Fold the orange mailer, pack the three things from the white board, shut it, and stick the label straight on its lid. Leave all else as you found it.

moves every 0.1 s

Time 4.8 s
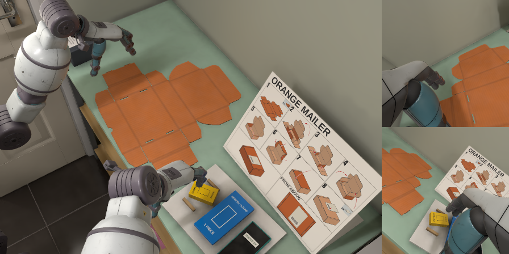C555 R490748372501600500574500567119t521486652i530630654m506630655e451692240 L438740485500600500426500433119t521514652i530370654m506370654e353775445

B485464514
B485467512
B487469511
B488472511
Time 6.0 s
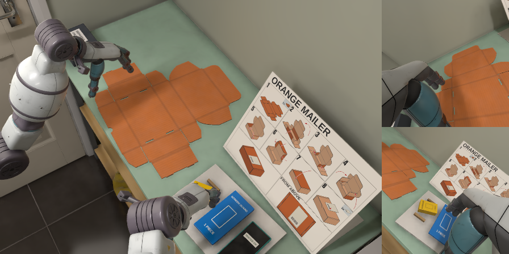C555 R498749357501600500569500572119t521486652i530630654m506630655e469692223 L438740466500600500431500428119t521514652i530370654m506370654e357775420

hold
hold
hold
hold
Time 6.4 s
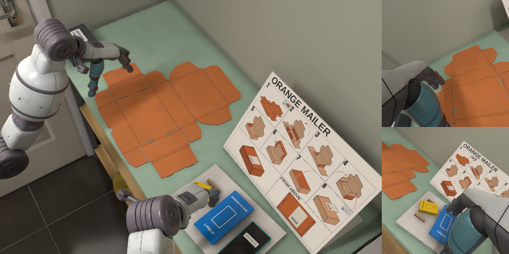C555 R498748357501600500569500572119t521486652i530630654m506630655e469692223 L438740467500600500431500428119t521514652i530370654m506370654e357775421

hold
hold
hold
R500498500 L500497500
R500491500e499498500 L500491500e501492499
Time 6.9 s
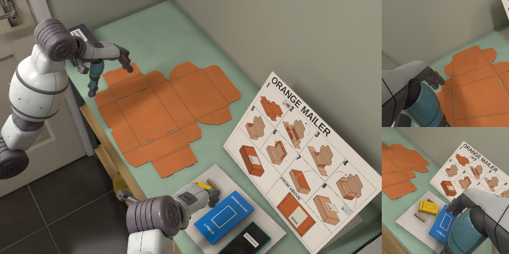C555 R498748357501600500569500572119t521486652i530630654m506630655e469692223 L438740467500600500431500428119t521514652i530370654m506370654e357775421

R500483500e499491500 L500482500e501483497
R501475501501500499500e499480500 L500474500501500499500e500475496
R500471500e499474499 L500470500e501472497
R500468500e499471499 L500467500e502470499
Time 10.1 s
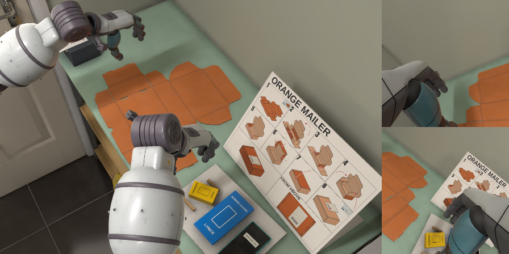C555 R498738393494599492579510560078t522506653i530606655m506603654e464709271 L452733497514597520438524425070t522487653i530397655m506397654e326731432

R501529544498506501500t500510500i500496500m500497500 L516533536508498493500t499500500i500502500m500502500
R500530544498506501500t500503500i500495500m500497500 L515535535508497493500t500497500i500505500m500505500
R500531543498505501500t500503500 L516535534508497493500t500495500i500505500e502496503
R501530543498505501500t500501500i500499500m500499500 L516534535508497493500t501484498i500510499m500505499e503491510
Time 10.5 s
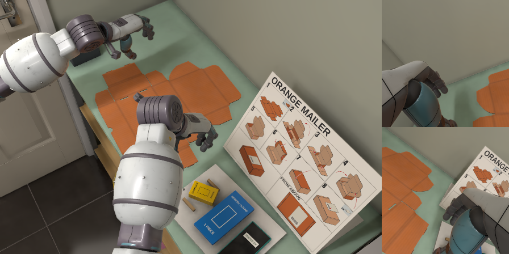C555 R498749409491599489583514554066t522514653i530601655m506600655e461715291 L457745510520594528443535426064t521484653i530400655m506399655e328730432

R502530543498505501500t500508500i500497500m500497500 L515534536508498494500t500500499i500501500m500501500e508491507
R501528541498505501500t500501500i500499500m500499500 L514535532506498494500t500506500i500497500e515495498
R501519527t500503500i500497500m500499500 L510522520504499496500
R501506511500502500500t500498500i500501500m500501500 L505506509t500504501
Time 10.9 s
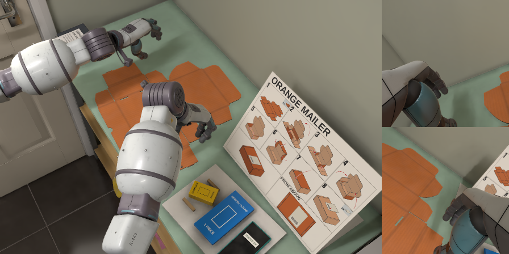C555 R498761427487598486586518548060t522518653i530598655m506598655e457717309 L464759524526589537448545427060t521482653i530402654m506401654e332727433

Ri500501500m500501500 L501499500502500499500
hold
L499501499
hold
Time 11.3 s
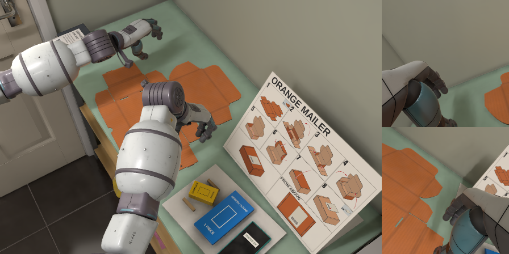C555 R498761426487598487586518547062t521517653i530599655m506599655e456718309 L464759524527588538449547428062t521483653i530401654m506401654e333728432

hold
hold
R501500500 L500499501
hold
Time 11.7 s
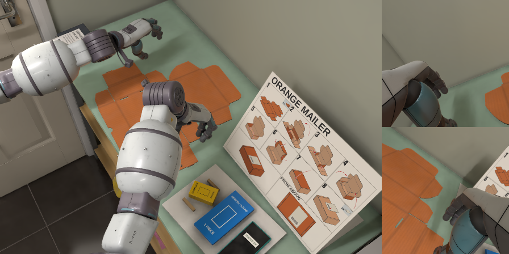C555 R498761426487598487586518547062t521517653i530599655m506599655e456717309 L464759525527588538449547428062t521483653i530401654m506401654e333727433

hold
hold
R500512500 L500512501
R500524499 L500523501
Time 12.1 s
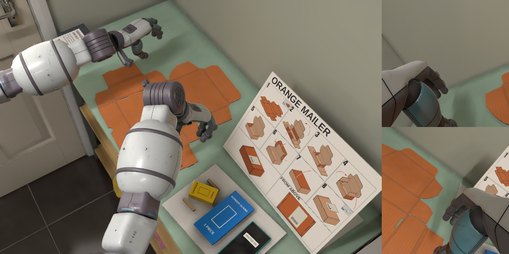C555 R499761427487598487586518547062t521517653i530599655m506599655e456718309 L464759525527588538449547428062t521483653i530401654m506401654e333727433

R500533499 L499531500
R501529500 L500527501
R501519501501500499500 L500518502
R499511500e499501498 L499511501
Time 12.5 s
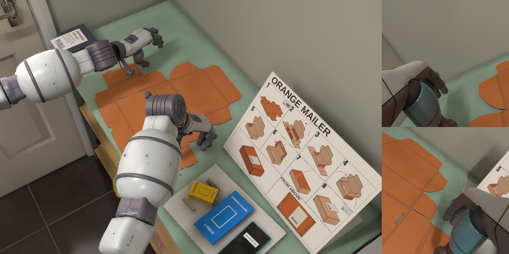C555 R499774426487598486586518547062t521517653i530599655m506599655e453721309 L464771525527588538449547428062t521483653i530401654m506401654e335729430

R499507499 L499506499
R500506499 L499505499
R499507499 L500507499
R499507500 L500507500
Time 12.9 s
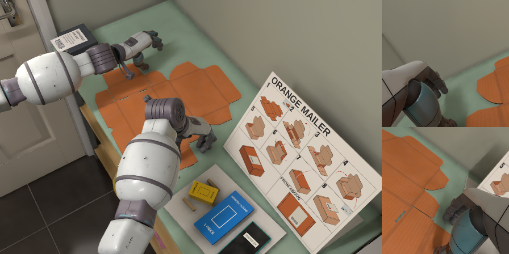C555 R499777426488598487587517547062t521517653i530599655m506599655e453721308 L464774525527588538449547428062t521483653i530401654m506401654e335729429

R499505501 L500506500
R499507500 L499507500
R499507500i501501500
L501507501t500503500
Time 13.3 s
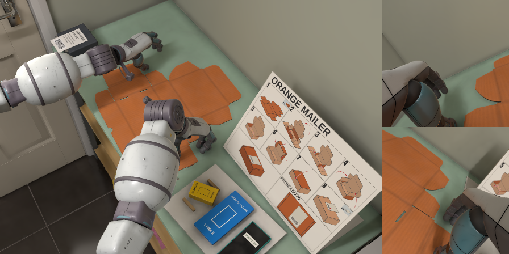C555 R499777426489599488587516547062t521517653i529599654m506599655e453722308 L463774525527588538449547428059t521480653i530401654m506401654e335729429

L501506502t500505500
hold
Lt501507500
R496506499 L498505501t500508501
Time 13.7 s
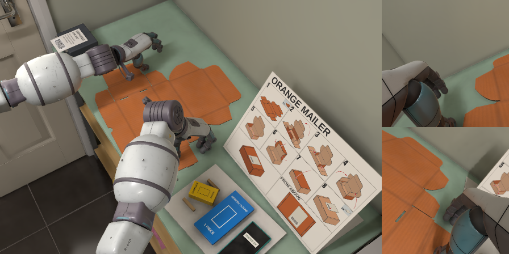C555 R499777426489599489587515547062t521517653i529599654m506599655e453722308 L463774524527589538448546428058t521479652i530401654m506401654e335729429

R490505496i501501501 L492505498t500509501
R484505492 L484504493t500510501
R479506488498498502500i501496501 L477503488t499513501e470517496
R476506486 L473503486t498515501e466517496
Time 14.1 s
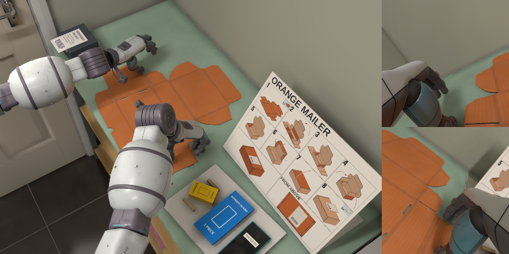C555 R493777423490599489587514548065t521517653i530605655m506599655e452724304 L457775521527588538449547428056t524477653i530401654m506401654e328733428

R476506485497498503500i501492500 L472503486500500500500t497516500
R476506486497498503500i501491500 L472504486t497516500
R477506486497498503500i500491500 L472505486t496516500
R477506486498498503500i500492500 L472505486
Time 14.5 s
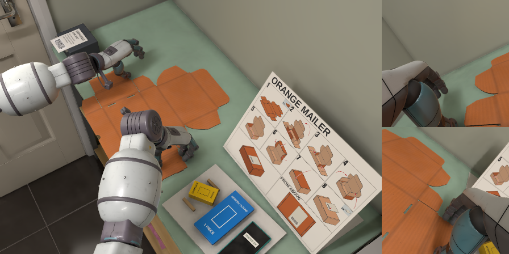C555 R484777418490599489585514550063t521517653i531600655m506599655e450726297 L446774515528588538449547428060t523481653i530401654m506401654e315739425

R477506485498498503500 L471505485t496515500
R477506485497498502500e499502486 L471506485
R477505486497498502500 L471506485e467510492
R477505486497498502500i499496500 L471506485t496514499e468508493
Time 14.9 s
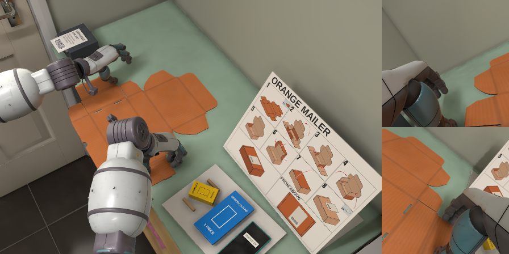C555 R475777412490599488584515552062t521517653i531598655m506599655e449727290 L435774508528588538449547428062t522483653i530401654m506401654e303743422

R476505486498498502500 L471506486e468508492
R481505488i499497499 L477506489e475506492
R490505493498499502500 L487507494e486504495
Le495501498
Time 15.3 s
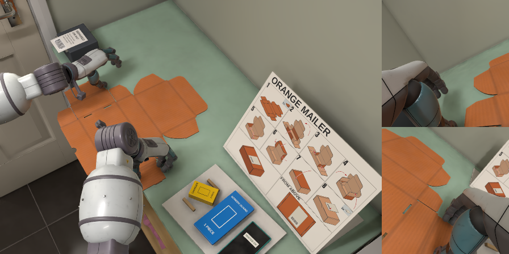C555 R469777409490599488583515554061t521517653i530596654m506599655e448729285 L428774504528588538449547428063t521485653i530401654m506401654e294745420

Ri500499500
Ri500500501 Lt497511500
R499503499i500501501 L499504500t499506500i500502500m500502500
R500497500i500502501 L502486503t500498501i500505500m500505500
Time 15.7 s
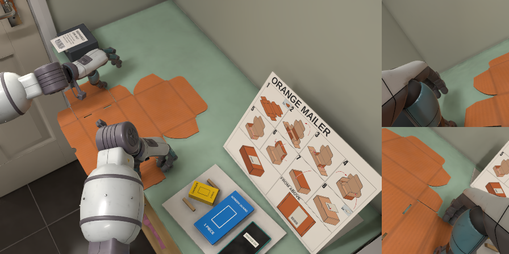C555 R469777409489599487583516554061t521517653i530596655m506599655e448729286 L428774504527589537449546428063t521486653i530402655m506402654e294745420

R501491500499500500500i500502500 L508466506t500496500
R494492495503500497500i500502500 L515452506
R484498487508501493500 L520455501499501502500t501495500e519485519
R477508482510501492500 L528468492495503506500t501500500e528483522
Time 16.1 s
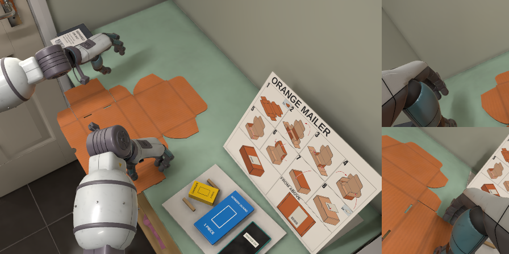C555 R466775406495600494584507554062t521517653i530598655m506599655e447729281 L435757506526589537448545428055t521481653i530406655m506406654e298742426

R480508485509500493500i500501500 L538473487493506508500t501496500i500503500m500501500e539479523
R489508491506500497500 L546481482490507510500t500499500i500499500m499500500e547477519
R496509497503500500500 L549486482490507511500t500498500i500501500m500501500e552475516
R500509499502500502500 L549487481490508511500t500499500i500498500m500499500
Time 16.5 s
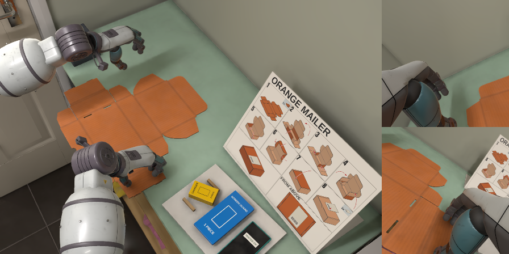C555 R462777404500600502584499554062t521517653i530599655m506599655e444731272 L453748499516596523436528429053t522480653i530407655m506406654e316733434

R499509499502500501500 L549487480490508510500
R498506497505500496500 L548484479490508510500i500499500
R496504496507500491500 L549484479490507510500
R495505496509499488500m500501500 L549486479490507510500
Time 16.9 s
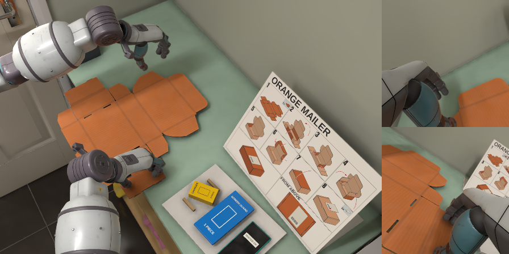C555 R462778403507599509584489554062t522517653i530599655m506599654e442732268 L471742490504600509426509433053t522479653i530406655m506405654e340720437

R496506496510499487500 L550486480490507510500
R496506496510499487500e485506480 L550485480490508510500
R496507497510500487500t499500500e485506482 L549486481490507510500
R497508497509500488500 L544487483492507508500e553440493
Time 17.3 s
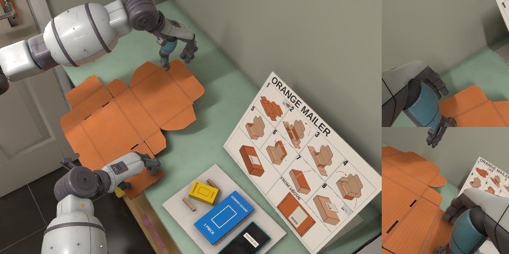C555 R461777403522595521580470552062t522516653i530599655m506599654e437734261 L488737483492600496420491440053t522479653i530406655m506405654e365700434

R497508498508499490500 L538490485493506507500e545438494
R498508498507499491500t499500500m500501501 L531492489494504506500e540440491
R499509498508500489500 L520495494496502503500e527460491
R499509498509500489500 L507500499e508486497
